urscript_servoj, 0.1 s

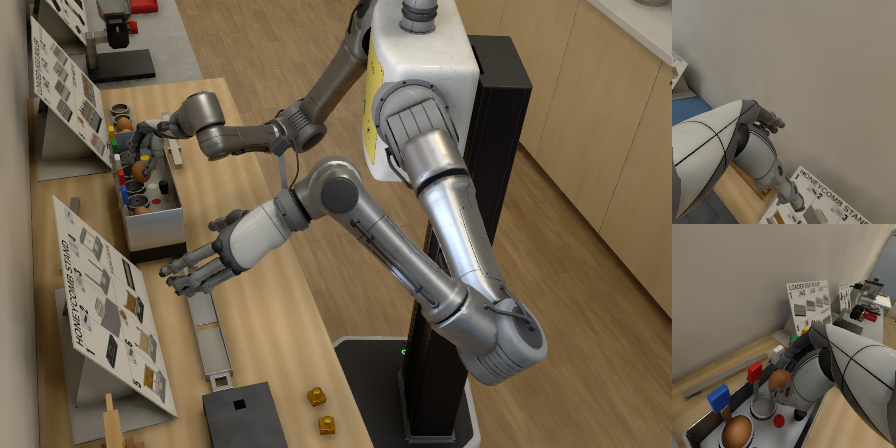R joints 24 13 -39 109 -20 -100 98, 626 -126 196, 38 20 -90, 62 -78 9, 28, tips 15 27 134, 25 70 135, 6 74 135, -12 47 60. L joints -26 67 61 136 -117 77 -76, 427 479 494, 74 -36 -56, -41 -91 5, 104, tips 9 10 133, 25 -112 135, 6 -113 135, -11 -113 131. Torso joints 849. Base. Camera 295 1324 1267, -7 -76 -65, -100 4 6
servoj([0.4113, 0.2275, -0.6772, 1.9110, -0.3453, -1.7373, 1.7059]) # right
rq_move(185) # right
set_thumb([0.015, 0.027, 0.134]) # right
set_index([0.025, 0.070, 0.135]) # right
set_middle([0.006, 0.074, 0.135]) # right
set_ring([-0.012, 0.047, 0.060]) # right
servoj([-0.4531, 1.1640, 1.0583, 2.3716, -2.0463, 1.3500, -1.3305]) # left
rq_move(0) # left
set_thumb([0.009, 0.010, 0.133]) # left
set_index([0.025, -0.112, 0.135]) # left
set_middle([0.006, -0.113, 0.135]) # left
set_ring([-0.011, -0.113, 0.131]) # left
set_torso([0.849])
set_base([0.000, 0.000, 0.0000])

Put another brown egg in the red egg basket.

servoj([0.3966, 0.2055, -0.7125, 1.8239, -0.3676, -1.6632, 1.7600]) # right
rq_move(222) # right
set_thumb([0.014, 0.040, 0.131]) # right
set_index([0.025, 0.065, 0.133]) # right
set_middle([0.007, 0.067, 0.133]) # right
servoj([-0.4520, 1.1652, 1.0590, 2.3740, -2.0458, 1.3515, -1.3278]) # left
set_base([0.000, 0.000, 0.0004])
